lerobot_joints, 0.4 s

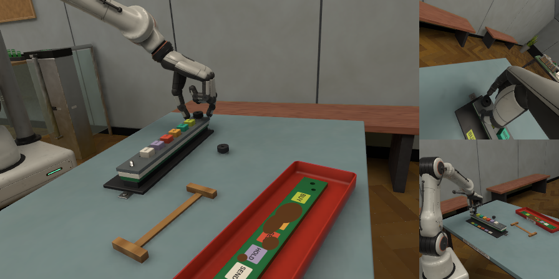R joints -44 11 111 -9 25 -2, 484 436 922, 0 -1 -100, 73 68 -1, 28, tips 21 32 177, 22 102 178, 9 61 105, -14 57 94, -31 56 84. Torso joints 438. Base. Camera 1041 -253 1182, -56 74 -37, 82 57 -9
{"j1.pos": -44.2, "j2.pos": 11.0, "j3.pos": 110.9, "j4.pos": -9.4, "j5.pos": 24.9, "j6.pos": -2.5, "grip.pos": 21, "thumb_x.pos": 21.3, "thumb_y.pos": 32.1, "thumb_z.pos": 176.6, "index_x.pos": 21.5, "index_y.pos": 101.7, "index_z.pos": 178.4, "middle_x.pos": 8.9, "middle_y.pos": 61.3, "middle_z.pos": 105.4, "ring_x.pos": -13.7, "ring_y.pos": 57.4, "ring_z.pos": 93.8, "little_x.pos": -30.5, "little_y.pos": 55.6, "little_z.pos": 84.4, "t1.pos": 438.1, "forward.pos": 0.0, "left.pos": 0.0, "turn_left.pos": 0.0}

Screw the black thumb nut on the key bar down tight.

{"j1.pos": -42.0, "j2.pos": 11.4, "j3.pos": 110.4, "j4.pos": 6.1, "j5.pos": 25.6, "j6.pos": -24.4, "grip.pos": 8, "thumb_x.pos": 22.0, "thumb_y.pos": 40.2, "thumb_z.pos": 175.2, "index_x.pos": 22.6, "index_y.pos": 92.2, "index_z.pos": 176.5, "middle_x.pos": 8.9, "middle_y.pos": 61.6, "middle_z.pos": 102.7, "ring_x.pos": -13.7, "ring_y.pos": 57.4, "ring_z.pos": 91.3, "little_x.pos": -30.0, "little_y.pos": 55.7, "little_z.pos": 83.6, "t1.pos": 438.1, "forward.pos": 0.0, "left.pos": 0.0, "turn_left.pos": 0.0}
